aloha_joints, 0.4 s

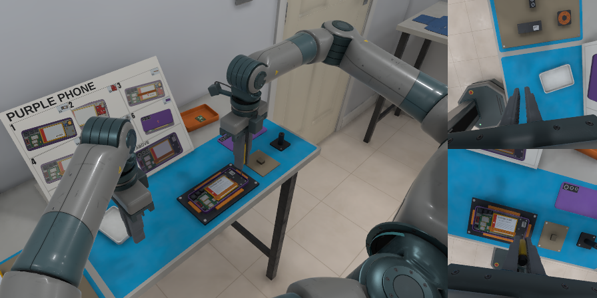R joints 99 12 -86 104 -80 93 -93, 514 41 930, 0 0 -100, 9 -100 0, 14. L joints 101 64 -87 116 -80 99 -39, 513 372 939, 0 0 -100, 100 -2 0, 13. Torso joints 580. Base. Camera 83 537 1545, 53 -53 -66, -70 -71 0
[1.770, 1.125, -1.522, 2.018, -1.398, 1.736, -0.684, 0.10, 1.730, 0.213, -1.502, 1.814, -1.401, 1.627, -1.618, 0.11, 0.580, 0.000, 0.000, 0.000]

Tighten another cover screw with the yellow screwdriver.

[1.770, 1.125, -1.522, 2.018, -1.398, 1.736, -0.685, 0.10, 1.684, 0.204, -1.468, 1.817, -1.441, 1.667, -2.311, 0.00, 0.580, 0.000, 0.000, 0.000]
